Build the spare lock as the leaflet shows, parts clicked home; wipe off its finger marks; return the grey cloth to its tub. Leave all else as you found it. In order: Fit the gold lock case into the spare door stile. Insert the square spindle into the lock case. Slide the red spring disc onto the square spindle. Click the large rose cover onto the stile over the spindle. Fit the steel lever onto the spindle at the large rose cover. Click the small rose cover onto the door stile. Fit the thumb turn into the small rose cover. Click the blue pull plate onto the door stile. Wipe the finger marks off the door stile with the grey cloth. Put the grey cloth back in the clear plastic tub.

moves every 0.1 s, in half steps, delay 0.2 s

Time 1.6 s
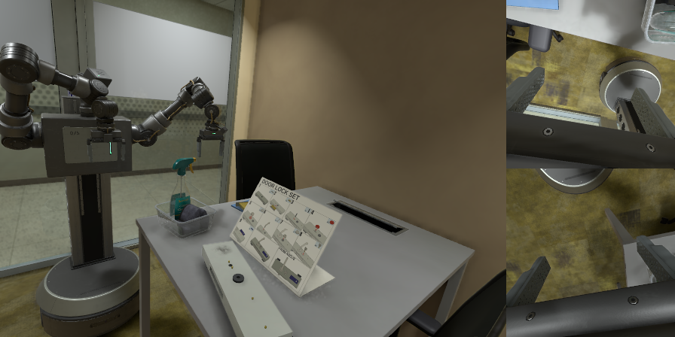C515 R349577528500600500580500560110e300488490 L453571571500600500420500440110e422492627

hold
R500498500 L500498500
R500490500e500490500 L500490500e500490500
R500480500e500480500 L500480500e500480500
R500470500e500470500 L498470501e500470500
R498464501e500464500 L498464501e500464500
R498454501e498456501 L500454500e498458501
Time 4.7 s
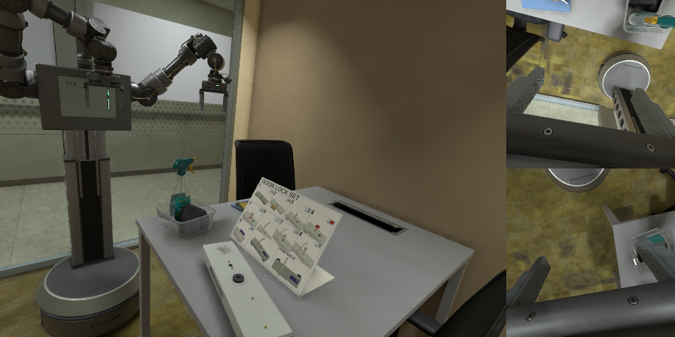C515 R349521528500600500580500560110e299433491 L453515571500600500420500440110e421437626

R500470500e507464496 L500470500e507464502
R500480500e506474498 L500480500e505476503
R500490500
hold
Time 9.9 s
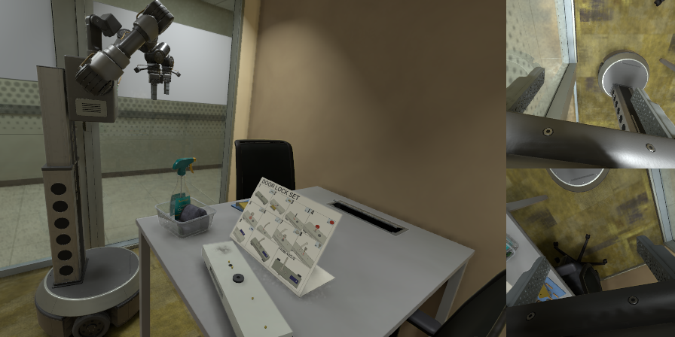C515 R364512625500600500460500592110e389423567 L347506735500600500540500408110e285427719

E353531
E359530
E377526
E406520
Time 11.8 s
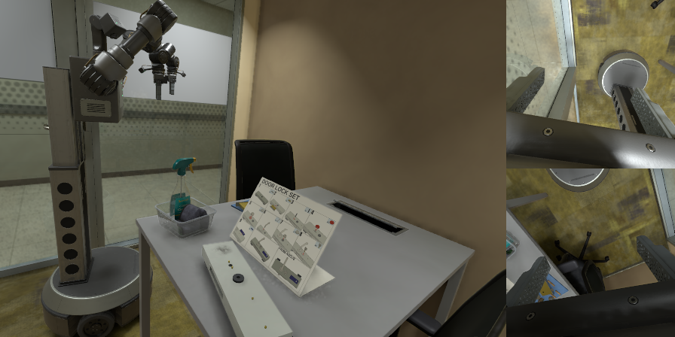C515 R372512625501600500464500593110e396423567 L359506736501600500536500407110e299427723

R504500497 B563498461
B568498459
B571497455
B572497453
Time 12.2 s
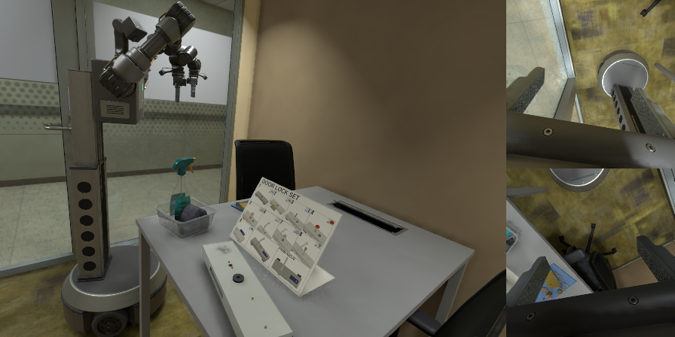C515 R399512625500600500474500596110e416423565 L398506737500600500526500403110e335427729

L507500496 B570497455
B568497458
B565497460
B561498463
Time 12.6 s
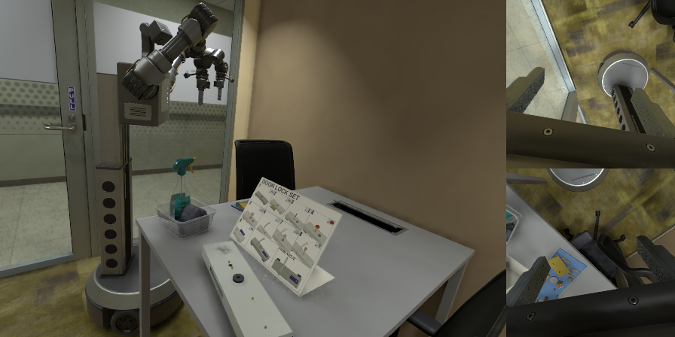C515 R433512621500600500487500599110e440423559 L446506732500600500513500401110e382427733

B554498467
B546498471
L496500500 B537499476
L491496500 B529499484
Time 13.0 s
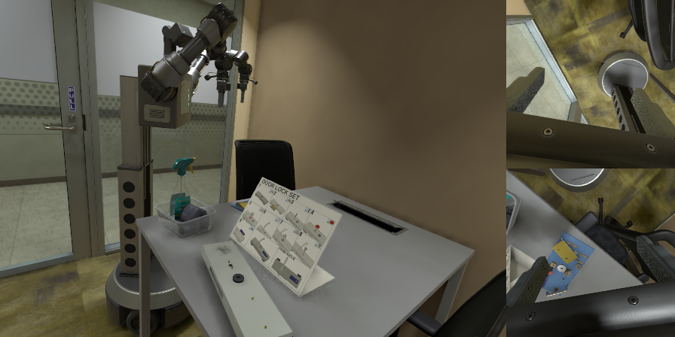C515 R459512614500600500498500600110e460423552 L485506723500600500502500400110e422427731

L488496502 B519499490
B508499495
R492498502
hold
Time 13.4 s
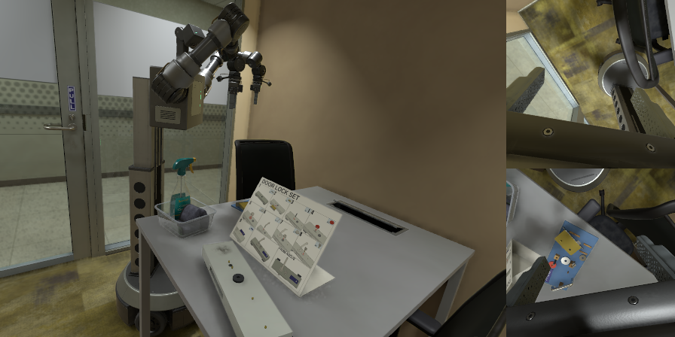C515 R473512609500600500504500600110e470423547 L505506717500600500496500400110e442427728

hold
R502500499
hold
hold
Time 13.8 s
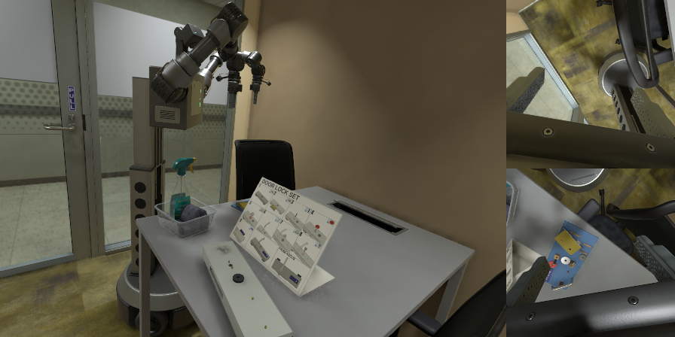C515 R472512610500600500503500600110e470423547 L503506718500600500496500400110e442427729

hold
hold
hold
hold
